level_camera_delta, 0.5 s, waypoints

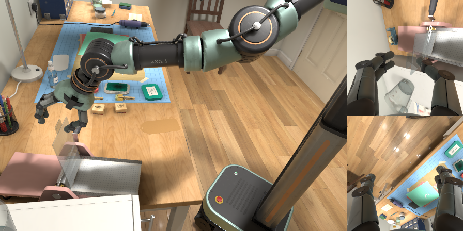R 217 346 1360, 0 100 0, -58 0 -82, 126, tips 0 -75 146, 12 74 147, -12 74 147. L -242 480 487, -53 85 1, 85 53 0, 47, tips 0 33 146, 12 -31 147, -12 -31 147. Camera 1508, 9 65 76, 99 -13 0

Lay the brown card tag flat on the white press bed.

R501499499500500500500 L544462547497500500522t500511500i500489500m500489500
